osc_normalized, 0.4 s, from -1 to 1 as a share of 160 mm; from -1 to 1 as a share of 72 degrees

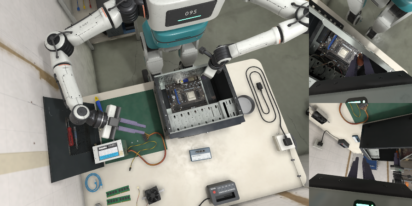R 531 -305 1020, 36 77 -53, -91 42 0, 16. L 309 98 856, -6 0 -100, -71 70 4, 20. Base. Camera 609 -260 1802, -22 5 -97, 25 97 -1

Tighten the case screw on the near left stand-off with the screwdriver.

[0.000, 0.000, 0.000, 0.000, 0.000, 0.000, 0.76, 0.002, 0.002, -0.002, 0.000, 0.000, 0.000, 1.00, 0.000, 0.000, 0.000]
